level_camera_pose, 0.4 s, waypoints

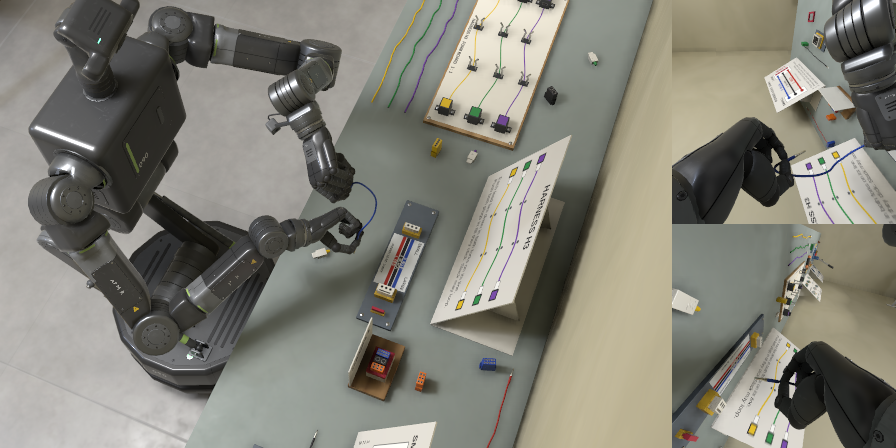R -1 1591 812, 83 44 -35, 39 -1 92, 0, tips 18 40 106, 20 49 107, 6 44 63, -10 42 57, -22 41 51. L -17 1371 819, 76 62 -19, 24 0 97, 0, tips 18 -37 107, 19 -52 109, 6 -45 62, -10 -43 56, -22 -42 51. Base. Camera 1724, -3 88 48, 100 4 0
R500898453583544465539499592000t500500500i500500500m500500500r500500500l500500500 L496843455576562481524500597000t500500500i500500500m500500500r500500500l500500500 B500500500

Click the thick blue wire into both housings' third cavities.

R503898449583544465538500592000t502516489i503484488r499501500l501499501 L514858457579556476528502596000t500490495i502509494l501501501
